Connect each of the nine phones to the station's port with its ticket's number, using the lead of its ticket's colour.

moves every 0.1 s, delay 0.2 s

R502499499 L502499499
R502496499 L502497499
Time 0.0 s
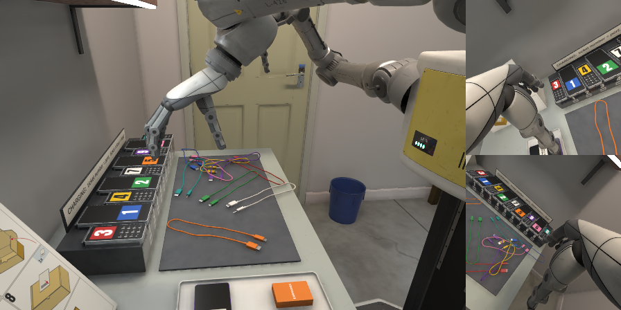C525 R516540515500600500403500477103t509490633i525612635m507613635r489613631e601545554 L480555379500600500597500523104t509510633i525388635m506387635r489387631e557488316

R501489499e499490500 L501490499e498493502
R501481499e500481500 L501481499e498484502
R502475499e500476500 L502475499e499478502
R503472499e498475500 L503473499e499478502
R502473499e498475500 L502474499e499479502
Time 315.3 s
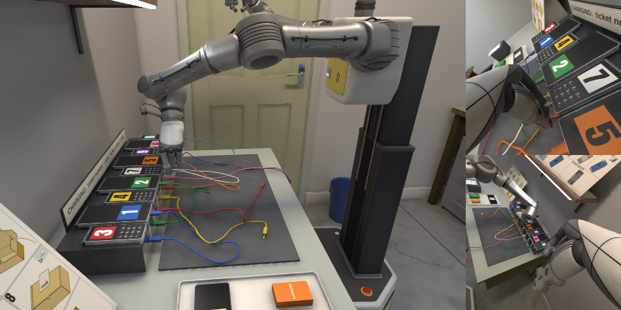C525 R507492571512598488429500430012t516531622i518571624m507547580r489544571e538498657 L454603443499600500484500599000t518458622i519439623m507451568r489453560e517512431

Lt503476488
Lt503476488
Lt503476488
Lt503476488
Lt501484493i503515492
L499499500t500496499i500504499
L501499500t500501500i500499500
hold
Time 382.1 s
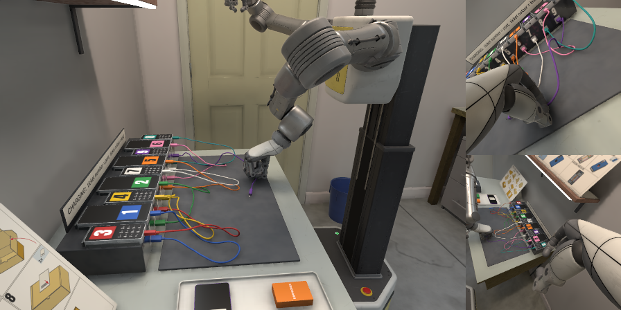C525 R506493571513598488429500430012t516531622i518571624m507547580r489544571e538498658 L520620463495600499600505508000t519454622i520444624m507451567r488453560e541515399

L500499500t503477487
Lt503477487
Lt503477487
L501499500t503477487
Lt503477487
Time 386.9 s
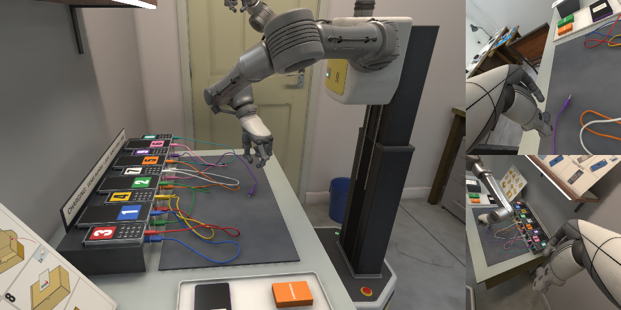C525 R506493571513598488429500430012t516531622i518571624m507547580r489544571e538498657 L517602451500600499436501576011t517468622i518430624m507453580r490457572e532510408

L501514495501468501500
L501509497501479500500
hold
hold
hold
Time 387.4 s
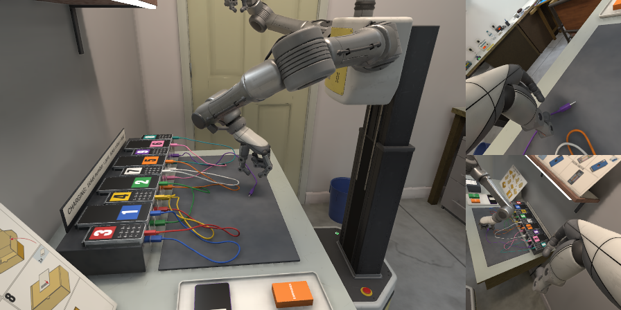C525 R506493571513598488429500430012t516531622i518571624m507547580r489544571e538498657 L517608449501600499406501534011t517468622i518430624m507453580r490457572e537518403

hold
L499506494499502500500t500498500i500502500
L497514488498502499500i500503499r500500499e495504505
L497521487497502498500t501492498i502508497m500500498r500500498e494510507
L498522490497502499500t500498499i500502499m500500501r499500500e494513507
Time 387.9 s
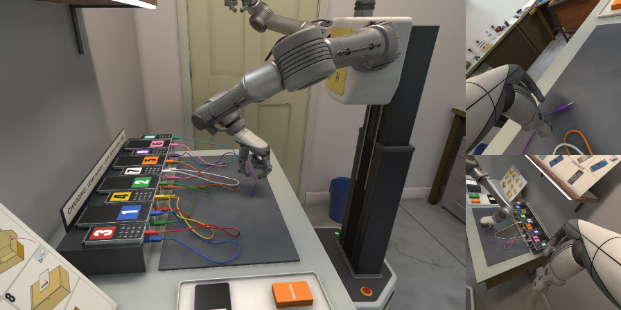C525 R506493571513598488429500430012t516531622i518571624m507547580r489544571e538498657 L516610447501600498407501536010t517468622i518430624m507453580r490457572e537519403

L500520494t500501500i500500501m500500501r500500501
L502514498r500500501
L501505499t500501501
hold
L501500500
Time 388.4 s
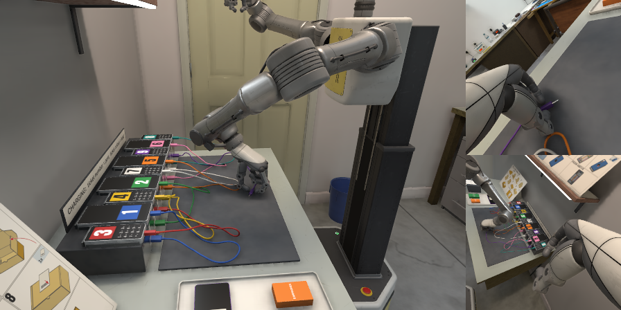C525 R506493571513598488429500430012t516531622i518571624m507547580r489544571e538498657 L515620443502600495407504537007t517466622i518433624m507453580r489457571e535524405

L501500500500501500500
hold
L501499500500500500500
Lt500498500i500502500
Lt501495500i501505500
L501500500
Lt501495500i501505500
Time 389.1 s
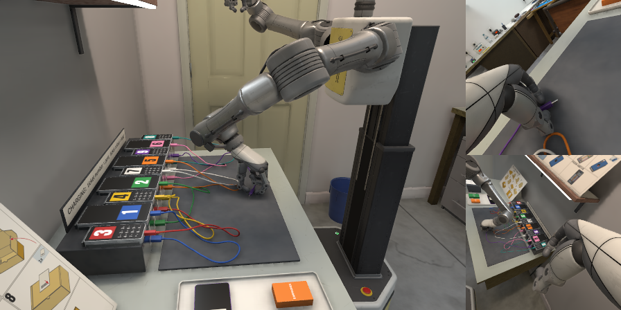C525 R506493571513598488429500430012t516531622i518571624m507547580r489544571e538498657 L515620443502600495408504538006t517465622i518433624m507453580r489457571e535524405

Lt500499500i500505500
Lt501492497i501509496m500500499r500500499
Lt502483492i503516490m500500497r500500497
Lt503476488i505521486m500500496
Lt503477489i503519488r500500497
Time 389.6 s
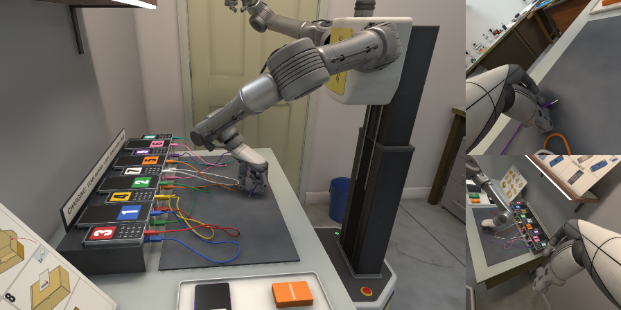C525 R506493571513598488429500430012t516531622i518571624m507547580r489544571e538498657 L516620443502600495407504538000t518461623i519439624m507453580r489457571e535524405

Lt502477490m500500497r500500497
Lt502477490m500500497r500500497
L501500500t502478490m500500497r500500497
L501499500t502478489m500500497r500499497
L501496500t502477489m500500497r500499497
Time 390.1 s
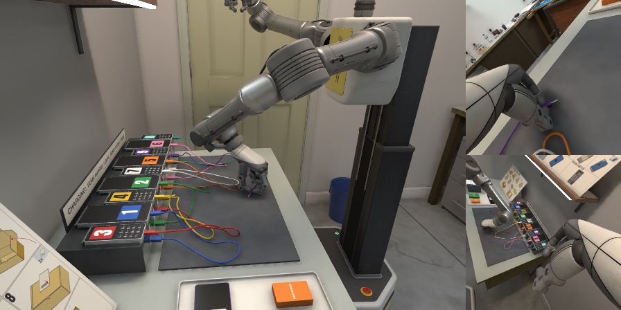C525 R506493571513598488429500430012t516531622i518571624m507547580r489544571e538498657 L515620443502600495408504538000t518459622i519440622m507453575r489457566e535524405

L501491500t502477489m500500497r500499497
L501486500t502478489m500500497
L501484500t502478489m500499498r500499498
L501489501t502478489m500499498
Lt502478490i504518490m500499499r500498499
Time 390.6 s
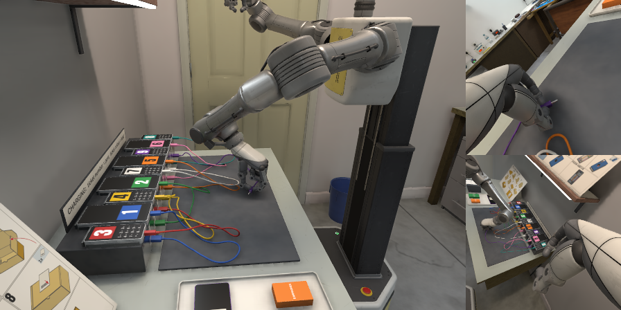C525 R506493571513598488429500430012t516531622i518571624m507547580r489544571e538498657 L516617443502600495407504538000t518459622i519440622m507453570r489455562e535522404

Lt502477490m500499499
Lt502477490
L500498500500501500500t502477489
L496488503500504500500t502478489i504519489
L490477508500508501500t502478489
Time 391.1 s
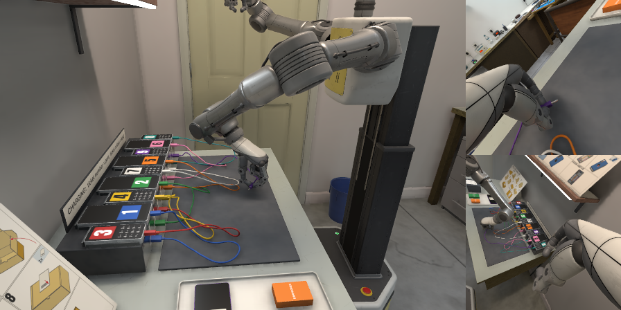C525 R506493571513598488429500430012t516531622i518571624m507547580r489544571e538498657 L515615443502600495408504538000t518459622i519440622m507451568r489453560e536521404

L484465512500513501500t502478489
L481458515500517500500t502478489
L478454517500518501500t502478489
L475456519500519501500t502478489e484468523
L469464522500520501500t502478489e479468533
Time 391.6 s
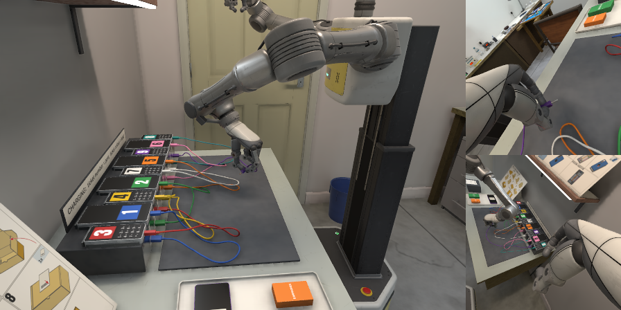C525 R506493571513598488429500430012t516531622i518571624m507547580r489544571e538498657 L509601448501600496416503554000t518459622i519440622m507451568r489453560e532513408

L463474526500520501500t502478489e477473539
L458486529500520501500t502478489e476481544
L456495531500519501500t502478489e476491546
L455500532500519501500t502478489e478502544
L456505530501519501500t502478489
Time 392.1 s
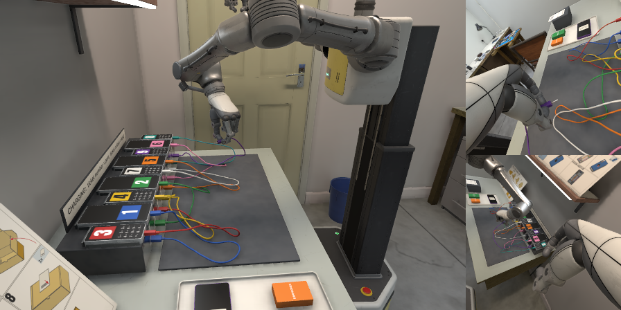C525 R506493571513598488429500430012t516531622i518571624m507547580r489544571e538498657 L490585460498600497441502581000t518459622i519440622m507451568r489453560e522498424

L460516527501520502500t502478489
L466528524501520502500t502478489
L472536518501518502500t502478489
L477538511501514502500t502477489
L480528504501508502500t502477489i504519490
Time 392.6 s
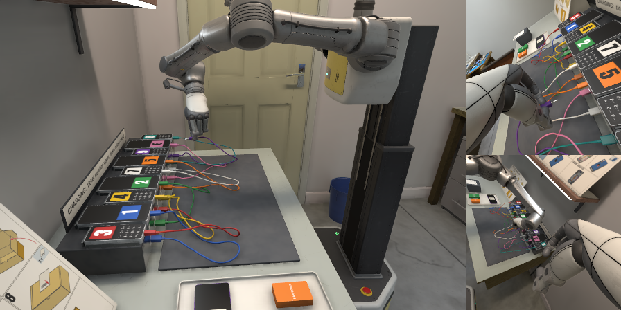C525 R506493571513598488429500430012t516531622i518571624m507547580r489544571e538498657 L467591476497600498473501596000t518459622i519440622m507451568r489453560e512503445

L483516499t502477489
L491507497t502478488
Lt502478488i504519489
L501500499t502478488
Lt502478489
